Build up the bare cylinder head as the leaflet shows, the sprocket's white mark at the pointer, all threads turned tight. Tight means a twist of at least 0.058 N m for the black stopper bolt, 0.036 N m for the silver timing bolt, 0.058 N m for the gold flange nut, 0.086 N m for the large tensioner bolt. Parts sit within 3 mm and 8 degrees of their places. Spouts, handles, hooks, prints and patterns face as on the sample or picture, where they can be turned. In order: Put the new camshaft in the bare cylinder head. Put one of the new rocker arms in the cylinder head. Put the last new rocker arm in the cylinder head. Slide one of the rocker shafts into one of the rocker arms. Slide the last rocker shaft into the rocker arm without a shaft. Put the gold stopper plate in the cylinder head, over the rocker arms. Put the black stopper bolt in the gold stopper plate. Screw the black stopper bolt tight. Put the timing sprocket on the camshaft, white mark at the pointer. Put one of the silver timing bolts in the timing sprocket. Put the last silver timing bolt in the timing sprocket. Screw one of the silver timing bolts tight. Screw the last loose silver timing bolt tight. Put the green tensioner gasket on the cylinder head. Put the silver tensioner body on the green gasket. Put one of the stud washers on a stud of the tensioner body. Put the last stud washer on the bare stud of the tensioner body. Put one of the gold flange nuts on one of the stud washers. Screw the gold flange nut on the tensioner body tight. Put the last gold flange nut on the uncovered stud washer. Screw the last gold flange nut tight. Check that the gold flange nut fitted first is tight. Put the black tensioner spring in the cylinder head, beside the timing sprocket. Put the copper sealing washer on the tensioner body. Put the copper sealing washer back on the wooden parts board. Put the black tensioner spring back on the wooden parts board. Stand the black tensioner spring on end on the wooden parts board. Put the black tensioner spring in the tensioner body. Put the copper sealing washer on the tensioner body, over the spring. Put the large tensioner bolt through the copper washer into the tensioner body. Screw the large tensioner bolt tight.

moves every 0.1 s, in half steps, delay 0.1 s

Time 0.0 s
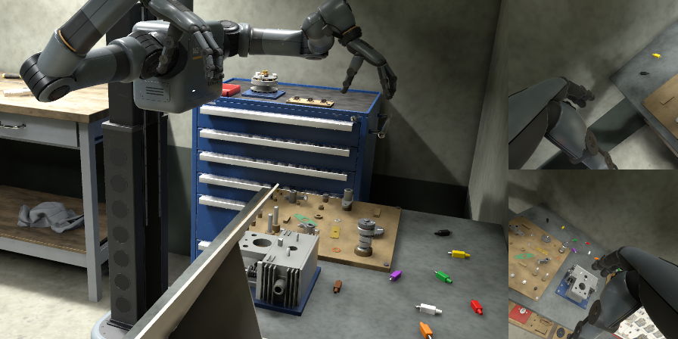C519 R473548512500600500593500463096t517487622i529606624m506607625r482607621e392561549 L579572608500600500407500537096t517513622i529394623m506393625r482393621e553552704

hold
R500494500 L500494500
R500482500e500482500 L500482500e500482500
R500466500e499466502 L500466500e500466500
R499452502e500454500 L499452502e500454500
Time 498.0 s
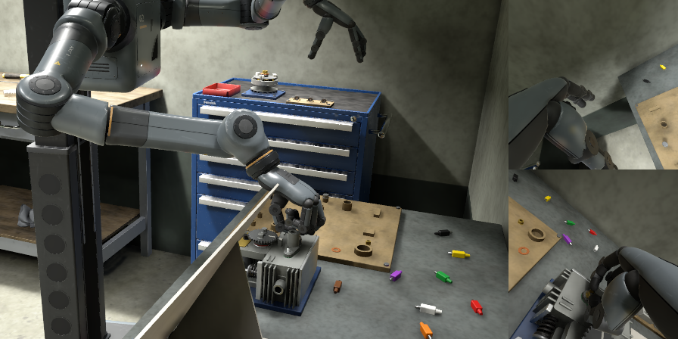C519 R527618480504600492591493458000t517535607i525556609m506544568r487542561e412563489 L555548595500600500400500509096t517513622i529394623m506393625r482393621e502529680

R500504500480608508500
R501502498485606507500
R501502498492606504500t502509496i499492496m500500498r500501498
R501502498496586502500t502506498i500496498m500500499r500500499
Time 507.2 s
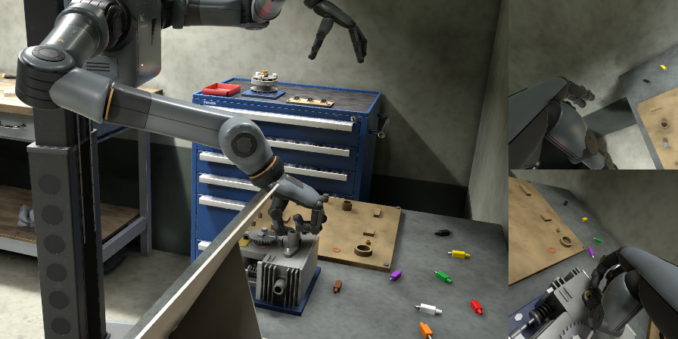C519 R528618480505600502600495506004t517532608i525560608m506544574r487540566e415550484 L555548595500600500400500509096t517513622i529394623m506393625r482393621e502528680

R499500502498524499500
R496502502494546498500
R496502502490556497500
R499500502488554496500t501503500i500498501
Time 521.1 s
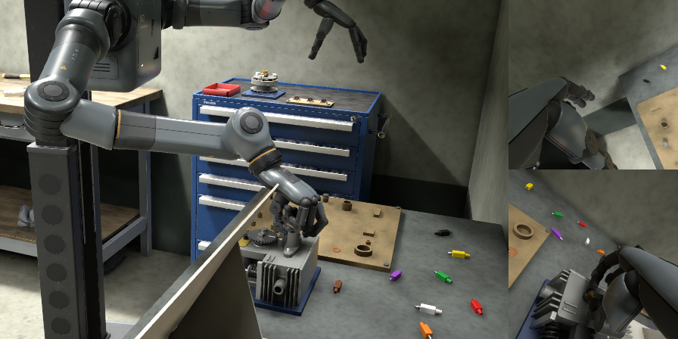C519 R528618480503599490591493458005t514531608i525561610m506544565r487541558e414563489 L555548596500600500400500509096t517513622i529394623m506393625r482393621e502529680

R501498498514436500500t502501500m500500506r500500505
R504498498510454500500t501500500
Rr500500502
hold
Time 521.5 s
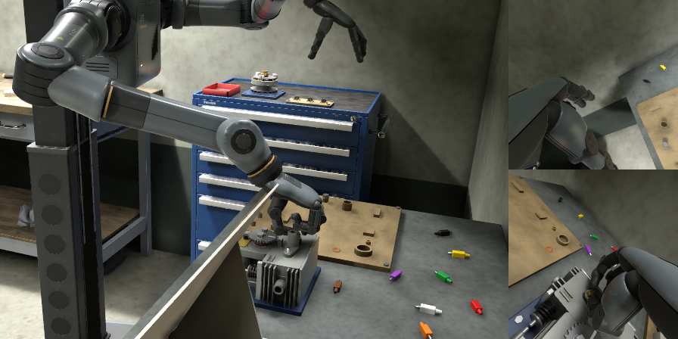C519 R528618480505600502600495503003t517532608i525561610m506543573r487540564e415548483 L555548595500600500400500509096t517513622i529394623m506393625r482393621e502529680

R497498500500500500500r500500501
Rm500500501r500500501
R500500500498512499500
R500502500496532499500i500499499r500500501
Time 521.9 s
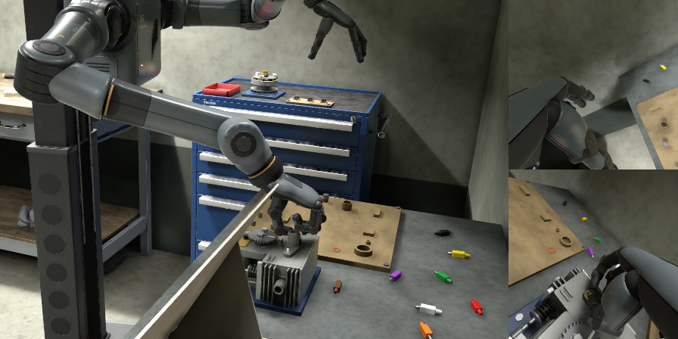C519 R528618480505600502600495505003t517532608i525561610m506543574r487540566e415547483 L555548595500600500400500509096t517513622i529394623m506393625r482393621e502528680

R499502502496534499500t500505500i499494499
R499500502498518499500
Ri499495500
R500500500t500499500i500499500
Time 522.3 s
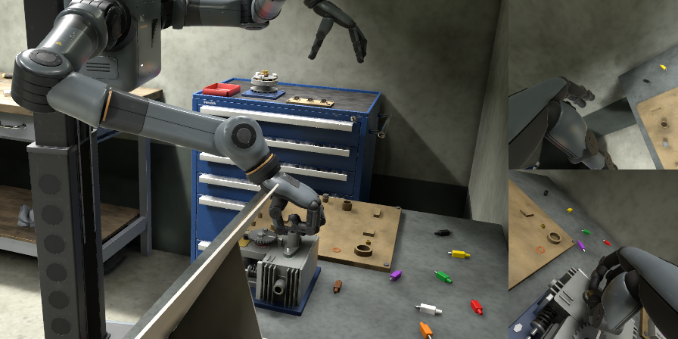C519 R528618480505600499599495486000t517535608i525557609m506543575r487540567e413551484 L555548596500600500400500509096t517513622i529394623m506393625r482393621e502529680

Rt501503497i500496497m500500499r500500499
Rt501505497i500495497m500500498r500500498
Rm500500497r500500497
R499500502500502500500t501506498i499494497
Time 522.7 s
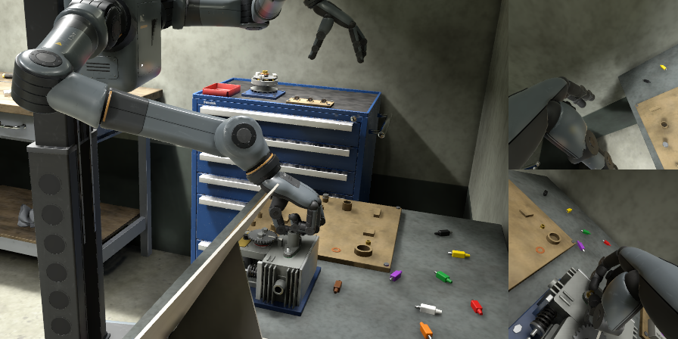C519 R528618480506600499599494486000t517535607i525556609m506543573r487540565e413551484 L555548595500600500400500509096t517513622i529394623m506393625r482393621e502529680

R500502500m500500498r500501498
R500502500500502500500t501507497i499493496
R499502502494520501500
R499504502487548501500t502508496i500492495m500500499r500500499
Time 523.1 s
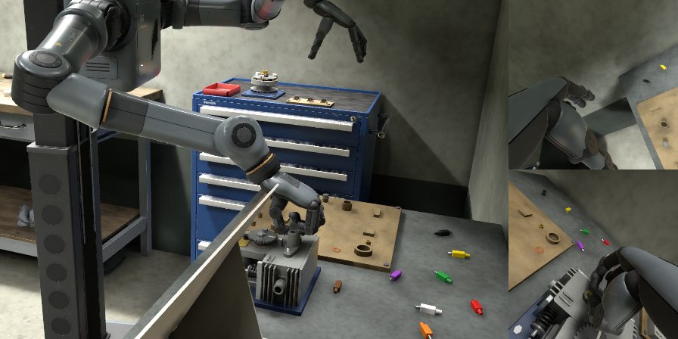C519 R528618480505600499599495484000t517535607i525556609m506544571r487541563e413552485 L555548596500600500400500509096t517513622i529394623m506393625r482393621e502528680

R497504500481570499500
R497504500477582501500t503509496i499490495m500500498r500500499e539578535
R500502500478578504500
R502502501486548502500t503510496i499489494r500500499
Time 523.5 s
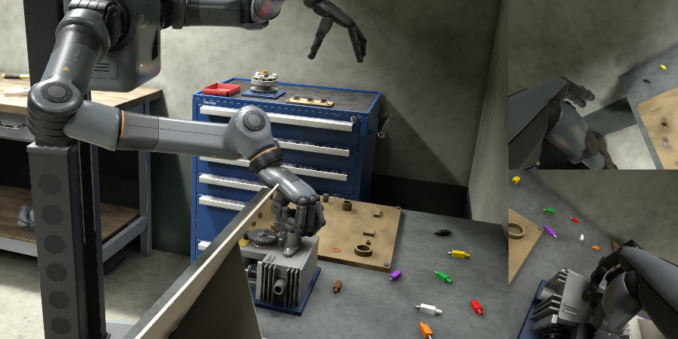C519 R527618480500599483578490438000t515535607i525556609m506544569r487541562e416566490 L555548596500600500400500509096t517513622i529394623m506393625r482393621e502528680

R500502500494518501500t503507497i500493497
Rt502502499i500499500
Rt501500499i500502500m500500501r500500501
R499502502t501499499i501503500
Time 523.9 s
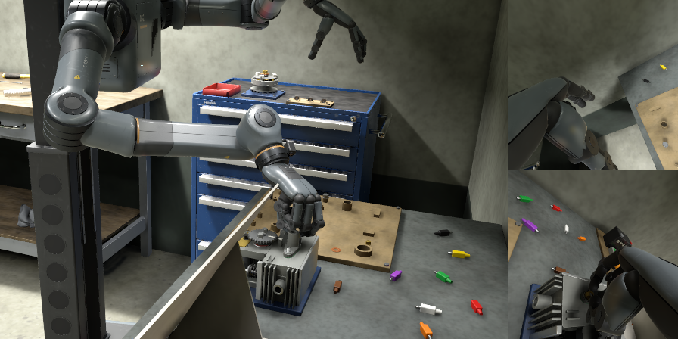C519 R527618480496598479568487428000t515535608i525555609m506544569r487541561e422570493 L555548595500600500400500509096t517513622i529394623m506393625r482393621e502528680

Rt500497500i500504501
R502500501502496501500t500497500i500504500
R501498498504486501500i500502500
R500496497511460495500t501499500i500502500m500500502r500500501
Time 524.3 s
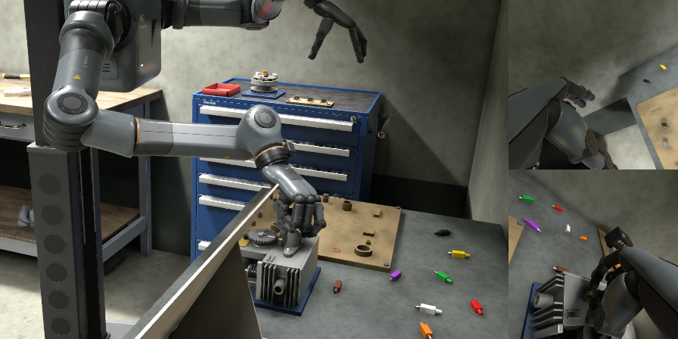C519 R527618480496598480570488430002t515533607i525560609m506544569r487541562e422570493 L555548595500600500400500509096t517513622i529394623m506393625r482393621e502529680

R498498499518434495500m500500503r500499503
R497500500521424498500t501500500m500500503e458424466
R501498498520424499500t501500500m500500503r500500503
R504498498517430500500r500500502
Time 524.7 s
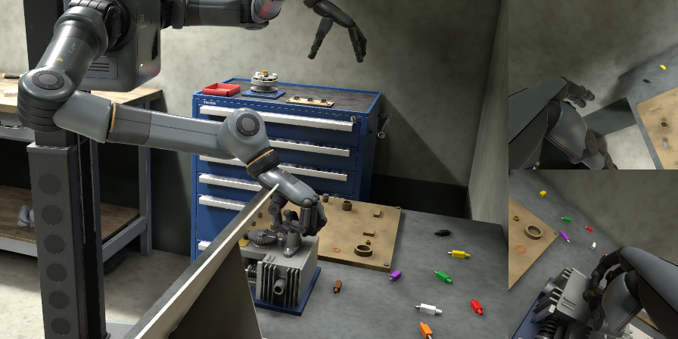C519 R527618480504600493594494467004t516532607i525561609m506543573r487540565e413560488 L555548595500600500400500509096t517513622i529394623m506393625r482393621e502528680

R504498498513436499500
R501496498507456500500t501500501
hold
R500498500501496498500
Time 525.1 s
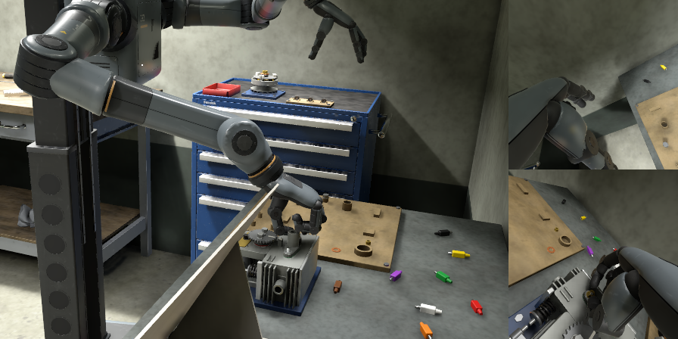C519 R528618480504600502600495505004t517532608i525561609m506543574r487540566e416545483 L555549596500600500400500509096t517513622i529394623m506393625r482393621e502528680

Rm500500501
hold
R500502500497518500500
R499504502494542501500
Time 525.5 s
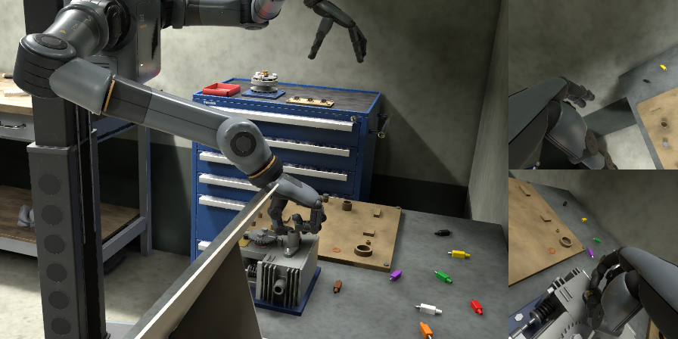C519 R528618480505600502600495504004t517532608i525561609m506543575r487540566e416544483 L555548595500600500400500509096t517513622i529394623m506393625r482393621e502528680

R498502503494550498500t500503500i500497500
R498500499495534497500t500505500i500495500
Ri500495500
Rt500504500i500495500
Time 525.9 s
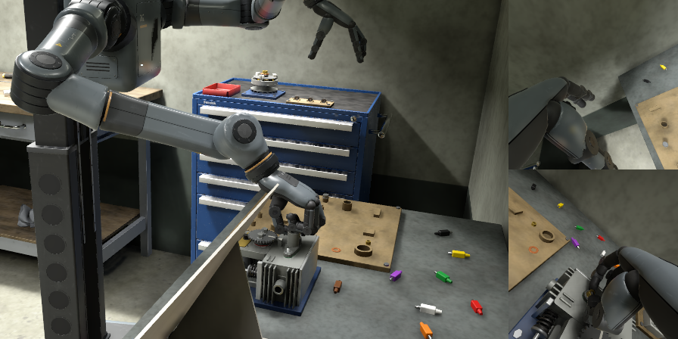C519 R528618480506600496597493476000t517535608i525557609m506543575r487540566e413552485 L555548596500600500400500509096t517513622i529394623m506393625r482393621e502528680

Rt501503498i500496498m500500499
Rm500500498r500500499
Rr500500498
R499502502t501504497i500496497m500500498r500500497
R499502502498502499500t501506497i500494497m500500498
hold
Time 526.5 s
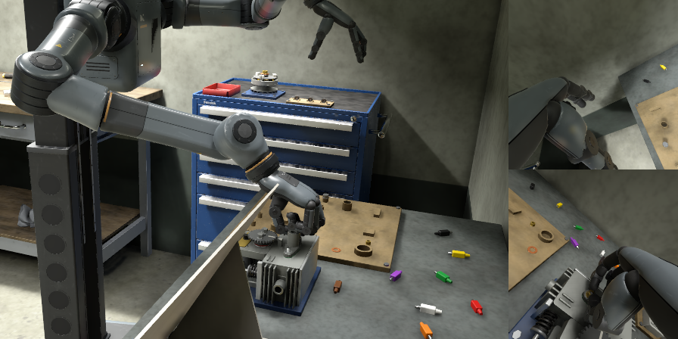C519 R528618480506600496597493476000t517535607i525556609m506543573r487540564e413552485 L555548595500600500400500509096t517513622i529394623m506393625r482393621e502528680

R499502502497510500500
R499504502490540503500t501507497i499493496m500500498r500501499
R499504502480572503500
R499502502477588505500t502509496i499491495r500500498
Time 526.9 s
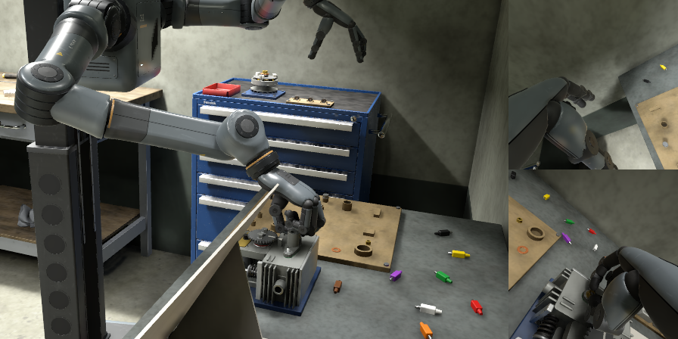C519 R527618480504599490590492458000t516536607i525556609m506544570r487541563e413557486 L555548596500600500400500509096t517513622i529394623m506393625r482393621e502528680

R500502500478584507500
R502502501485552504500
R502502501494520501500t503507497i499494497m500500499
Rt502502499i500499500m500500499
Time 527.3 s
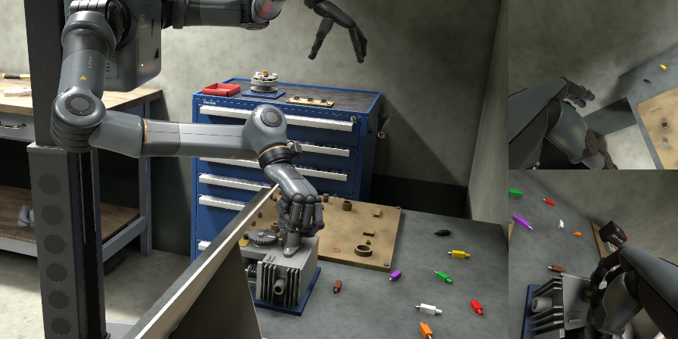C519 R527618480493597478562487422000t514536607i525555608m506543570r487541561e425571494 L555548596500600500400500509096t517513622i529394623m506393625r482393621e502528680

R500502500499502502500t501499500i500502501m500500501r500500501
R502502501499500502500t500498500i500503501m500500501
R502500501t500497500i500504500
R500498500501496498500t500497500i500503500
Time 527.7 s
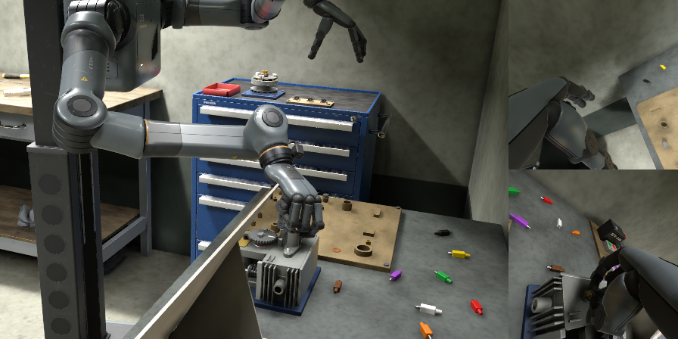C519 R527618480492597478561487422000t514534607i525557608m506543570r487541562e426571494 L555548595500600500400500509096t517513622i529394623m506393625r482393621e502528680

R500496500504488498500t501497500i500502500
R500498497511458495500e456466476
R500500497518428495500t501500500i500501500m500500502r500500502
R498500499522414496500t501501500m500500503
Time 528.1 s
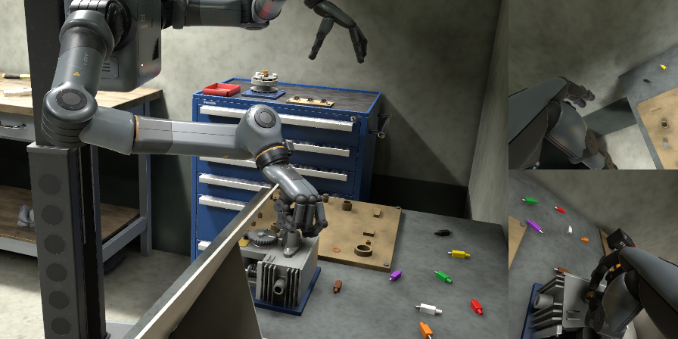C519 R528618480498598482576490436004t515531607i525559608m506543570r487541562e421569492 L555549596500600500400500509096t517513622i529394623m506393625r482393621e502528680

R500498500522416496500t501501500m500500503r500500503
R501498498518426498500t501500500m500500502
R503498500514436500500t501500500m500500502r500500502
R503498500510448500500
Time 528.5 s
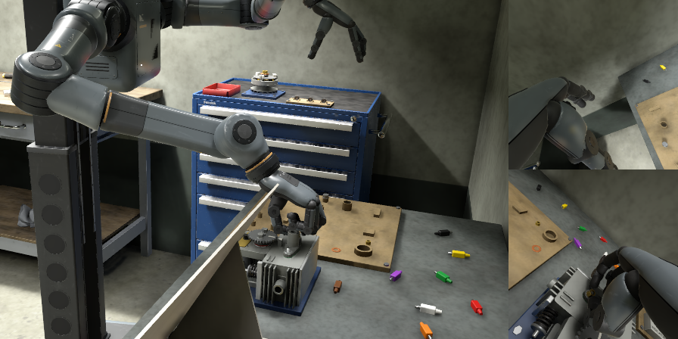C519 R528618480505600498599495487003t517532607i525560608m506543574r487540565e413552485 L555548595500600500400500509096t517513622i529394623m506393625r482393621e502528680

R502498497506470499500i500501501e519456491
hold
R498498499
hold
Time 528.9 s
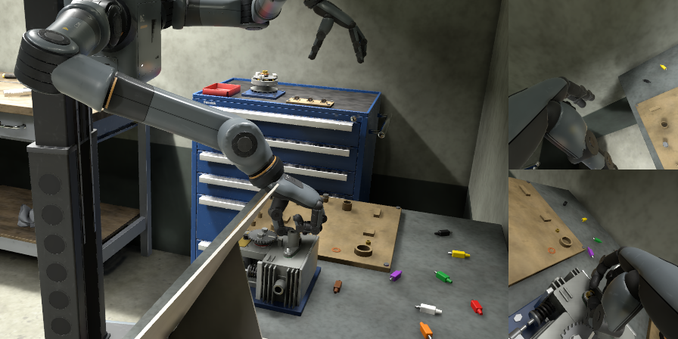C519 R528618480505600502600495506003t517532607i525561609m506543575r487540566e417542482 L555548595500600500400500509096t517513622i529394623m506393625r482393621e502529680

hold
R500498500
R500494500
R503486502
R514474512500504500500
